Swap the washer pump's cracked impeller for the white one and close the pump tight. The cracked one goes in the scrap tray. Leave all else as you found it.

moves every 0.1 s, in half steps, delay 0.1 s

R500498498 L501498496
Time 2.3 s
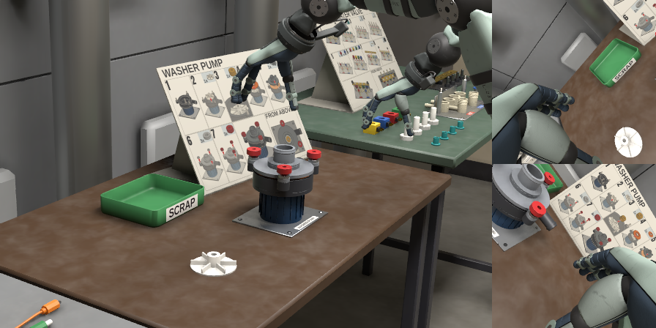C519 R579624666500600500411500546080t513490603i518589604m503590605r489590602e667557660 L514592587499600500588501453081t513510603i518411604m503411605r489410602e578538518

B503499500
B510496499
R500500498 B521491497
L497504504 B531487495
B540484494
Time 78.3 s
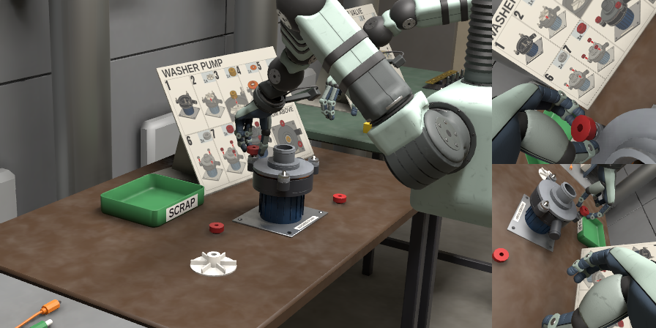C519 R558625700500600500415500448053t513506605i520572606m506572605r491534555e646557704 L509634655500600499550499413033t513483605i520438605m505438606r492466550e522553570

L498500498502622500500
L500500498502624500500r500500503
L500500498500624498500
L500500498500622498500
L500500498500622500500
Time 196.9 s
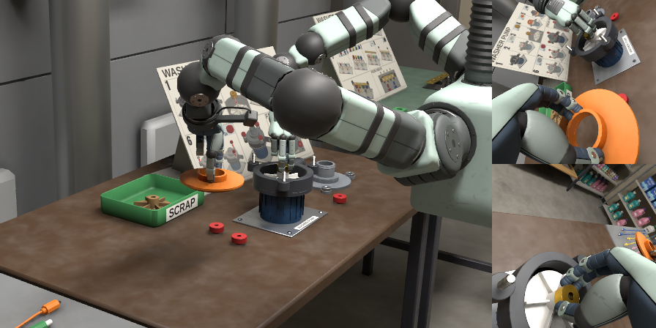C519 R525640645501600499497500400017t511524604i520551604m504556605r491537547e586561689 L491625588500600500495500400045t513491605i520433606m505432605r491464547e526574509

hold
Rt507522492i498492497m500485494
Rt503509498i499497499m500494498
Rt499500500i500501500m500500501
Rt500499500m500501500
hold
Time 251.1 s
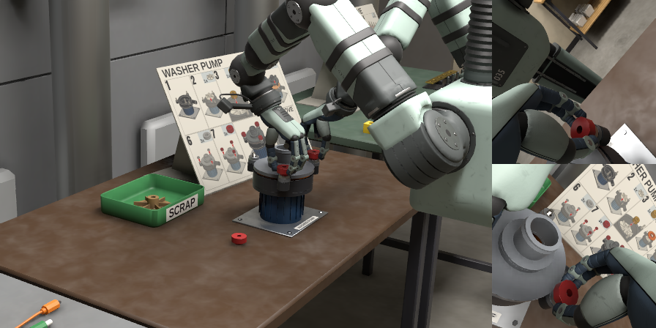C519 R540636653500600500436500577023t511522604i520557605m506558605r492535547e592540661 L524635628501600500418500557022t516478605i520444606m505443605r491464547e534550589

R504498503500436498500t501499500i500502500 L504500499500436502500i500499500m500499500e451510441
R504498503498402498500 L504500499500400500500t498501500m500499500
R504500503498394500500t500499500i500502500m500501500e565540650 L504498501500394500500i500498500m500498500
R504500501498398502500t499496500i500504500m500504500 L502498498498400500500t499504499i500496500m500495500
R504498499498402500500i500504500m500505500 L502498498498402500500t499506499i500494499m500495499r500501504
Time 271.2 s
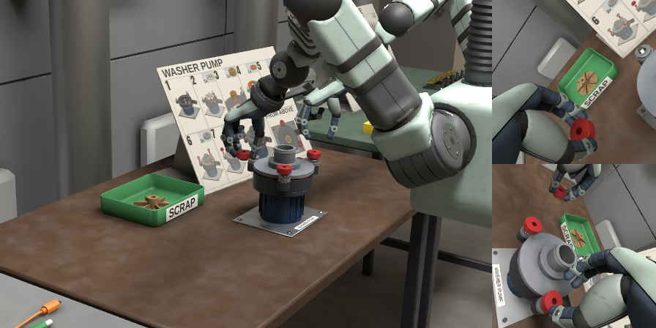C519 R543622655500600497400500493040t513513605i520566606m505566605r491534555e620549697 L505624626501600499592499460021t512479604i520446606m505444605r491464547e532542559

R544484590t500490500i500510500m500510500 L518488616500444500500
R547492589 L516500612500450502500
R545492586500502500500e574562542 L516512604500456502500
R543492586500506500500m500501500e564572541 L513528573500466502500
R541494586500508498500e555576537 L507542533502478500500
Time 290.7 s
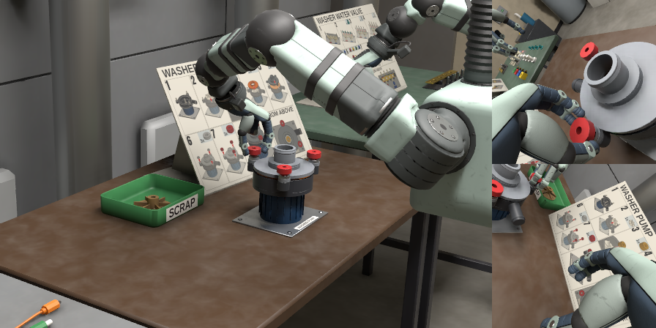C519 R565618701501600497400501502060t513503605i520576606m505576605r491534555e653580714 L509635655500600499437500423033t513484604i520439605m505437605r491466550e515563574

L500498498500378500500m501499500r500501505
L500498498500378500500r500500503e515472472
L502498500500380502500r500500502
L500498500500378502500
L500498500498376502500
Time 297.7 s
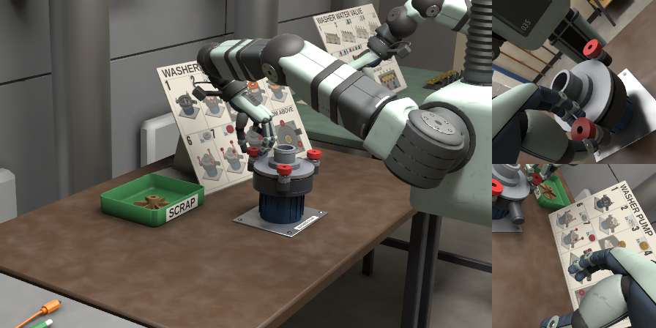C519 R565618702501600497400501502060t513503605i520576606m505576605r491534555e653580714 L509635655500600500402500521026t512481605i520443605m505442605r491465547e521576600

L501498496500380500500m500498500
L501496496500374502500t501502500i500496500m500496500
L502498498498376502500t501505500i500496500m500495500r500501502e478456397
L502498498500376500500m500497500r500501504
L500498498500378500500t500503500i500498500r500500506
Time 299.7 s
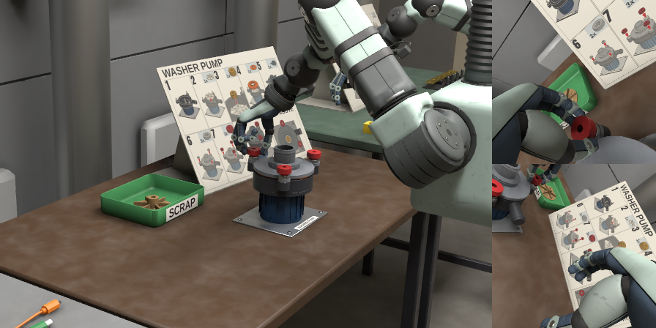C519 R565618701501600497400501502060t513503605i520576606m505576605r491534555e652579714 L509635654500600499588499453025t513479605i520441606m505442605r491466555e532550586

L502500498502622498500t500486496i499509498m500507498
L504498499502622498500t500488497
L504498499502622498500r500500498
L504498499504624501500r500500498
L504498499504626501500t502488497r500500498e468546507
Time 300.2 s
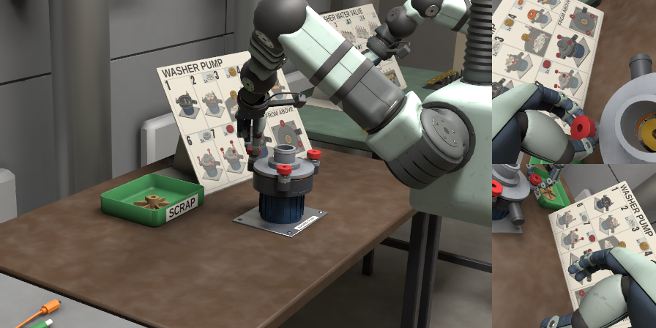C519 R564618702501600496400501502060t513503605i520576606m505576605r491534555e653580714 L509635654501600499509499400022t512477604i520442605m505443605r491466552e519555568

L505498497502624498500r500500498
L505498497500622498500
L505498497500624500500r500499498
L505498497502622500500
L505498495500622500500
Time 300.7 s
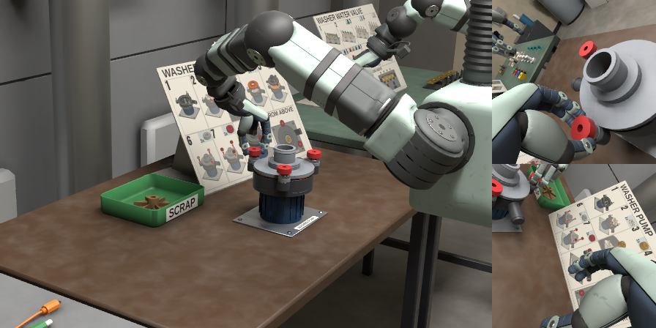C519 R564618702501600496400501502060t513503605i520576606m505576605r491534555e653580714 L509635655500600500409500459022t512478604i520443605m505444605r491465549e517567584

L505500495500622500500t503487497r500499498
L505500495500616500500t502490498i499505499m500504499r500499499
L503498492498574500500t501497499i500502499m500501499r500501500
L503498492498520502500t499500500i500499500m500499500r500501501
L501498492498454502500t499500500m500498500
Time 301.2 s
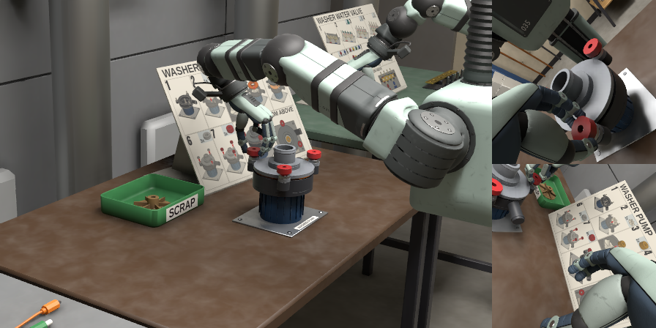C519 R565618702501600496400501502060t513503605i520576606m505576605r491534555e653580714 L509635655501600500406501533024t512480604i520443605m505444605r491466548e523578602

L501500494500404502500i500498500
L501500496500380500500t501500500i500498500m500498500
L502498498500374500500t501502499i500496500m500497500
L502498500498372500500t501504500i500495500m500494500r500500502e474458395
L502498500498372502500r500501504
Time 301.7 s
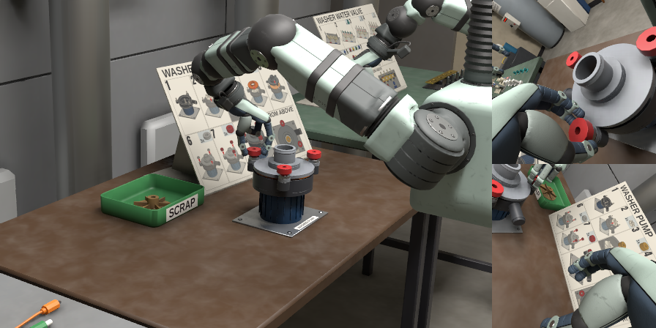C519 R565618701501600497400501502060t513503605i520576606m505576605r491534555e653580714 L509635655501600500420501440031t512482604i520439605m505439605r491466549e516565579

L500498498498374502500i500498500m501497500r500501505
L500496498500376502500m501500500r500500505
L500496498500376500500e515472472
L500498498500376500500m500501500
L500500498500378502500r500500501
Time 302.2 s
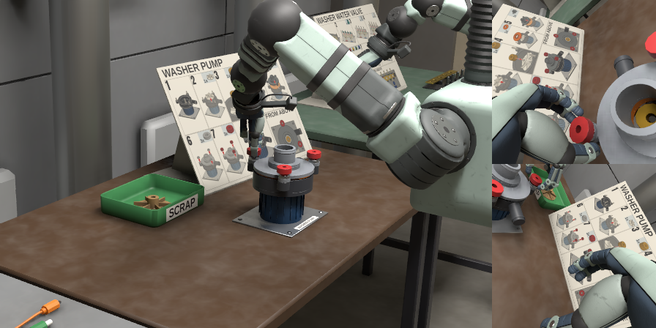C519 R565618701501600497400501502060t513503605i520576606m505576605r491534555e653580714 L509635654501600499521499402035t512484605i520437605m506437605r491466555e518556567

L500498500498380502500
L500498500498378502500
L500498502498378502500t500498500i500501500m500502500
L500498500500376502500t500495500i500505500m500505500e574516621
L502498498500384502500m500505500
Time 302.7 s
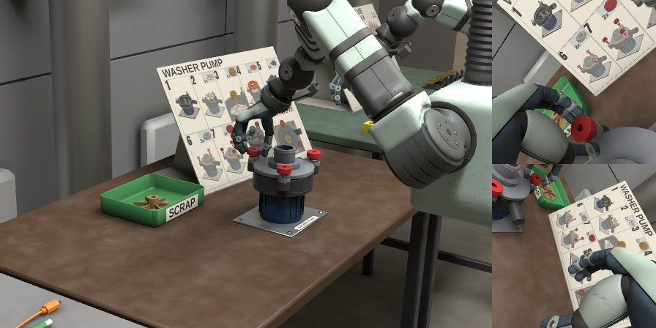C519 R565618702501600497400501502060t513503605i520576606m505576605r491534555e653580714 L509635655501600500597499474032t512483605i520438605m505439605r491466555e535551592

L504500499498426502500t500495500i500505500m500505500
L502500498498472502500t500495500i500505500m500505500
L501500496500494500500i500499500m500501500
Lt501497499i500501500m500502499
L503500496t501491498i499504499m500505498r500500498
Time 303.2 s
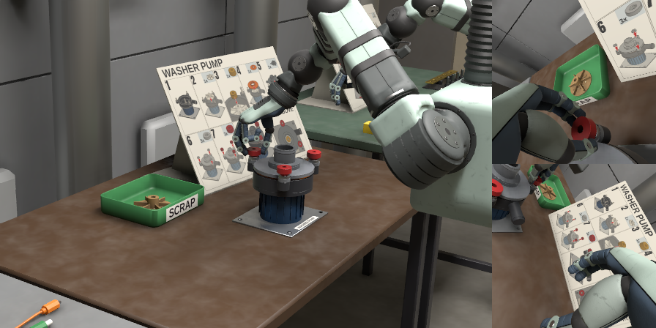C519 R565618701501600497400501502060t513503605i520576606m505576605r491534555e652579714 L509635655500600500600500507025t513479605i520441605m506442606r491466555e541555601

Lt501485496i499508498m499508497
Lt502476491i498513496m499513495r500500497
L501500496500506500500t503472488i498515495m499515493
L501500496500530500500t503472488r500500498
L501498494500558500500t503472488i498515495m500516493r500500498
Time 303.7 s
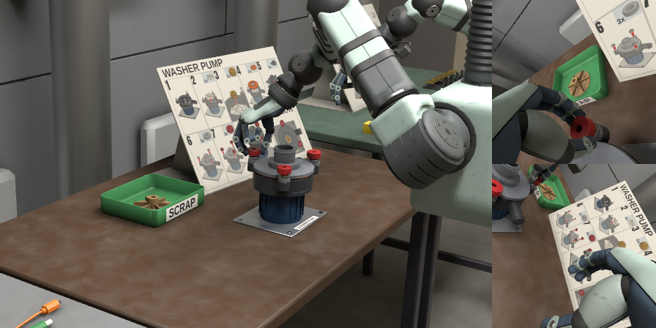C519 R565618702501600496400501502060t513503605i520576606m505576605r491534555e653580714 L509635655500600500600500503021t513476604i520443605m505443605r491466552e541555601

L499498494502572498500r500500498
L499500496502574498500t500472488i498516495m500515494r500500498
L500498498502576500500e449498429
L502498498500576500500t497472488r500499498
L502498498500576498500
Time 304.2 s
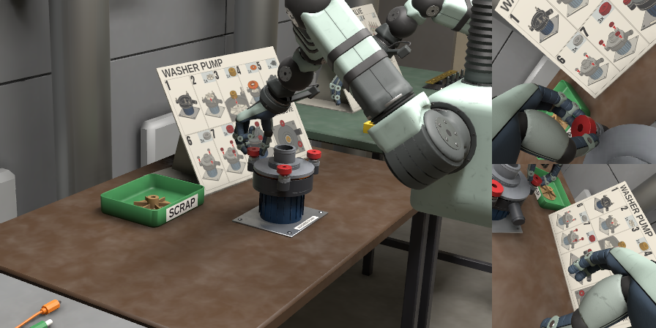C519 R565618702501600497400501502060t513503605i520576606m505576605r491534555e653580714 L509635654500600499578499437020t517476604i519443605m505444605r491466550e528551581

L502498498502576498500
L503498496502578500500t496472488i499516495r500499498
L503498496502574500500
L502498498502556500500
L503498496502538500500t494472488
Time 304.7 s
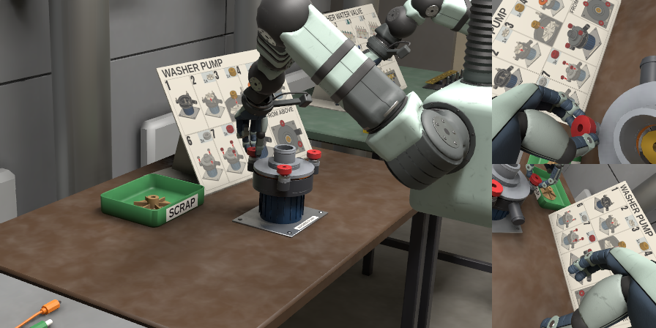C519 R564618702501600496400501502060t513503605i520576606m505576605r491534555e653580714 L509635654500600500526500403020t517476604i519443605m505444605r491464547e519555567

L503498496500528500500
L503498496500526500500
L503498496500494500500
Lt492472488m500513495r500499500
hold
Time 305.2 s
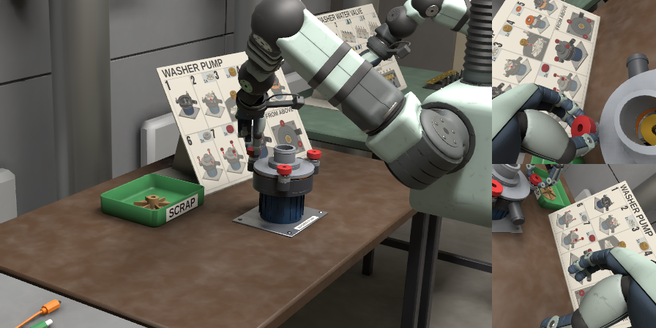C519 R565618702501600497400501502060t513503605i520576606m505576605r491534555e653580714 L509635654500600500519500402020t516476604i520443605m505444605r491464547e518556567

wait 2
Lt495481493i499510497m500510496
Lt498496499i500502499m500502499
Lt500501500i500499500m500499500
hold
Lt499501500m500499500
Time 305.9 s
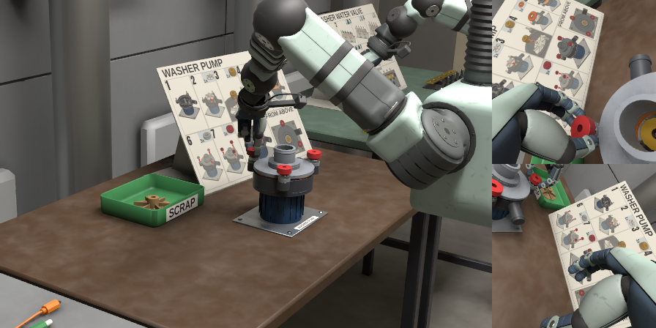C519 R565618702501600497400501502060t513503605i520576606m505576605r491534555e653580714 L509635654500600500519500402024t516478604i520441605m505442605r491463547e519556567

Li500499500
Lt499503500i500496500m500497500
Lt498506500i500494500m500495500r500501503
Lt497506500i500496500r500502505
Lt498503500i500499500m500498500r500502505
L500498498i500502500r500502505
Lm500501500r500501504
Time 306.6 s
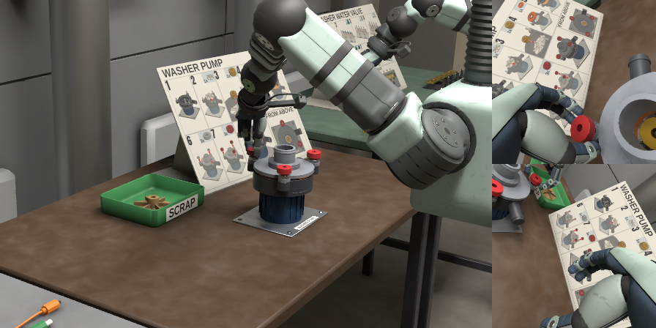C519 R565618702501600497400501502060t513503605i520576606m505576605r491534555e653580714 L509635654500600500519500402035t513484604i520436605m505437606r491466552e518556567

Lt499501500i500499500m500499500
hold
L500494498
L500486498t500501500
L501470496t500503500i500498500m500498500
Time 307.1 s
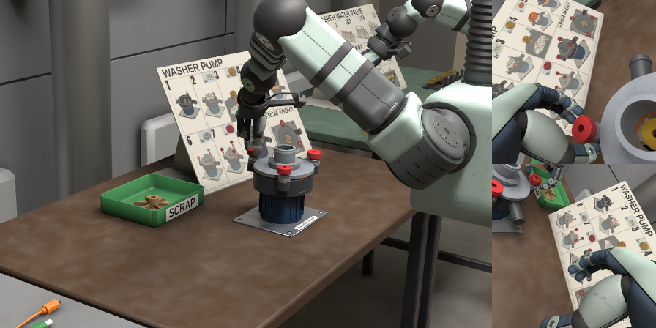C519 R565618702501600497400501502060t513503605i520576606m505576605r491534555e653580714 L509634655500600500519500402036t512485604i520436605m505436606r492466555e519556567

L501446494t500506500i500495500m500495500
L497434481t500509500i500492500m500492500
L488444447502498500500t500510500i500490500m500490500
L482462412502494500500
L478480395500490500500
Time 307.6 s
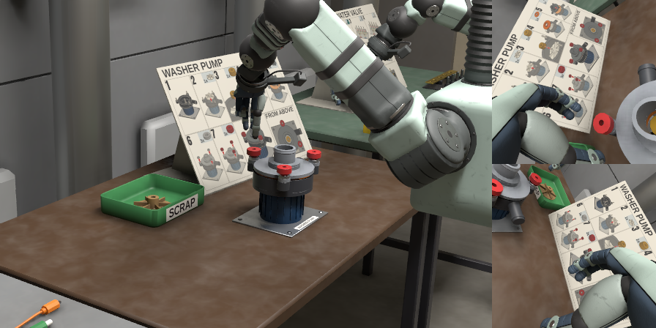C519 R565618702501600496400501502060t513503605i520576606m505576605r491534555e653580714 L507621645500600501521501402057t512495604i520426605m505426606r492466555e523550554

L477488393498488500500e505508404
L476492395498486500500
L478492395500484500500
L479492393500482500500
L479492393500482500500e515542405
